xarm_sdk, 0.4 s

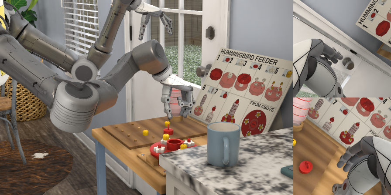R 665 -211 103, 0 0 -100, 96 29 0, 36, tips 14 25 134, 25 76 135, 6 77 135, -11 44 71. L 698 212 312, 18 27 -95, -98 3 -18, 104, tips 9 10 133, 25 -112 135, 6 -113 135, -11 -113 131. Base. Camera 280 -1519 508, 21 95 -25, 98 -22 -1
right.set_servo_cartesian([665.0, -210.8, 103.1, 180.0, -0.2, 106.8])
right.set_gripper_position(293)
right.move_thumb(14.3, 24.7, 134.2)
right.move_index(25.3, 76.4, 135.3)
right.move_middle(6.3, 77.0, 135.3)
right.move_ring(-10.9, 43.6, 71.2)
left.set_servo_cartesian([698.2, 212.3, 312.5, -169.2, 15.5, -89.0])
left.set_gripper_position(850)
left.move_thumb(8.8, 9.9, 133.1)
left.move_index(24.9, -112.5, 134.8)
left.move_middle(6.5, -112.5, 135.3)
left.move_ring(-11.4, -113.2, 131.3)
base.move(0.0, 0.0, 0.0)

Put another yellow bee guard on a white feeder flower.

right.set_servo_cartesian([671.8, -113.5, 89.8, 179.8, -0.2, 98.3])
right.set_gripper_position(292)
right.move_thumb(14.1, 24.5, 134.3)
right.move_index(25.2, 76.4, 135.3)
right.move_ring(-10.9, 43.6, 70.9)
left.set_servo_cartesian([698.4, 212.5, 312.1, -169.2, 15.5, -89.0])
base.move(0.0, 0.1, 0.0)
